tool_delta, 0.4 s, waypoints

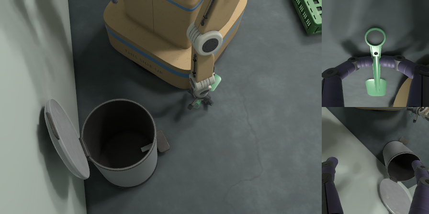R -186 731 652, 0 100 0, 82 0 -57, 126, tips 0 -74 146, 0 74 147. L 176 1419 619, 12 98 17, -83 0 56, 9, tips 0 14 129, 0 -11 130. Camera 1418, 0 92 38, 100 0 0

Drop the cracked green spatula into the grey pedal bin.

R500500500 L498494468500499500491t500497499i500505498
